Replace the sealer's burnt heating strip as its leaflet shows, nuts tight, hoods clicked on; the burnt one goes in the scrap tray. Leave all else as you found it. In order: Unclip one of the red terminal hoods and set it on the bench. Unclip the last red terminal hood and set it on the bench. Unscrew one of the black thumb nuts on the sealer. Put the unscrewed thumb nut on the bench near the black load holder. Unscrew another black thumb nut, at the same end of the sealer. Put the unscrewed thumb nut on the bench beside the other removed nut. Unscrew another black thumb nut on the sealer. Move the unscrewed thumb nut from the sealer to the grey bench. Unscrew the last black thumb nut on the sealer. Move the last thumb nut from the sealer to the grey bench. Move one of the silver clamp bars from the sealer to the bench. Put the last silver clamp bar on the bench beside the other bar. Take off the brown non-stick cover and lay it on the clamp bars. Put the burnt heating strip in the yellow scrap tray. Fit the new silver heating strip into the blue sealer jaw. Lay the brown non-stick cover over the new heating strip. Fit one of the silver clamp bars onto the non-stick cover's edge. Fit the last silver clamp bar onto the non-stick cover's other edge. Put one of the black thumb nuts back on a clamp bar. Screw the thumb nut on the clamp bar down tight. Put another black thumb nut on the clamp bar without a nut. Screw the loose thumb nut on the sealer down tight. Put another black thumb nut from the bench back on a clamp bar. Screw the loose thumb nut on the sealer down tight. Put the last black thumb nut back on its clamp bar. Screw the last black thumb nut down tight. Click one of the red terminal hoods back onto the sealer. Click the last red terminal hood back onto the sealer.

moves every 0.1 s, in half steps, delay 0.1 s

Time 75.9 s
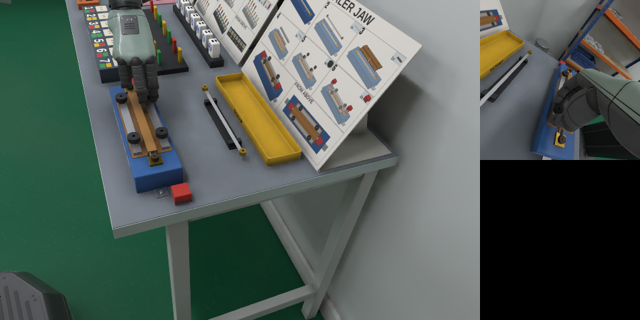C543 R456619434502600501517500401025t519534649i531578650m509578650r486548580e387545402

R500498500499538503500t500503500i500497500m500499500r500501500
Rt501510497i499495499m499493498r500500499
Rt503522492i499490497m499487495r500501497
Rt503525491i498489496m499486494
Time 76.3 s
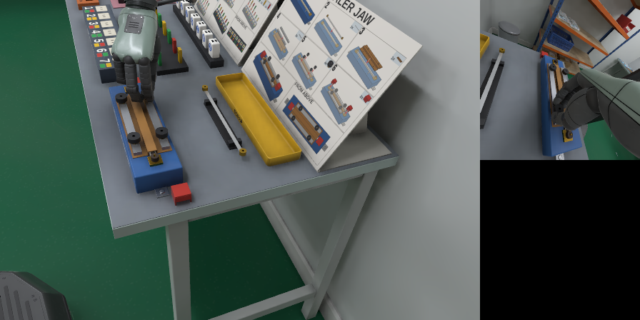C543 R456619433501600500486500401017t519539648i531574650m508577650r486549579e396537408

R500500500499494503500t502521493i499491497m500488495r500500496
R499498498500468500500t502523492i498489497m500487495r500500497
R497498499500440500500t501515495i499493498m500490496r500500497
R497500499500426500500t501516495r500501497
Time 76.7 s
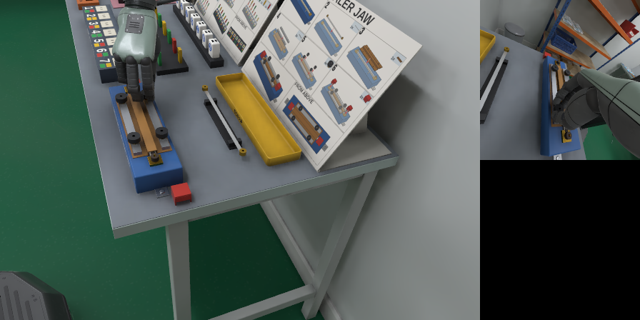C543 R456619433500600500497500400014t520541648i531572649m508576650r486549574e393540406

R497500499500422500500t500515495m499491496r500501497
R497500499502420499500r500501497
R499500498501418497500t499514496i499494498m500492497r500501497
R499500498501418497500t499512496r500501497
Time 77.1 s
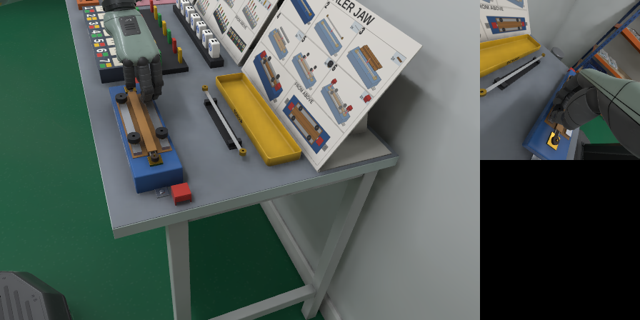C543 R455619434499600500553501415014t521541648i531572650m508575650r486550571e378552394

R498500497501420497500i499495498r500501498
R498500497502424499500m500493497
R499500498500426500500t499512497i499496499
R501500497502430499500t499514496i499494498m499492497
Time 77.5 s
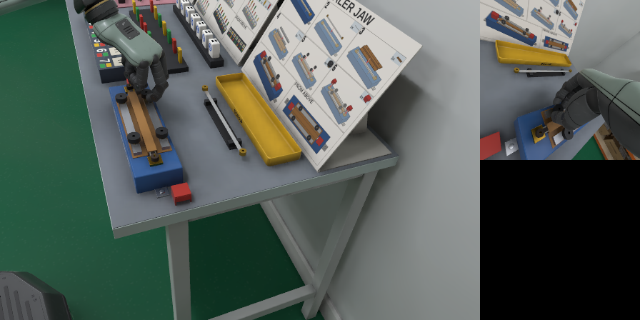C543 R455619433499600500592501461015t520540648i531572649m509575650r486551568e366560379

R499500496502436499500t500516495
R499500496501440497500t500515495
R501500497502442499500t499514495
R502500496502446499500t499513496
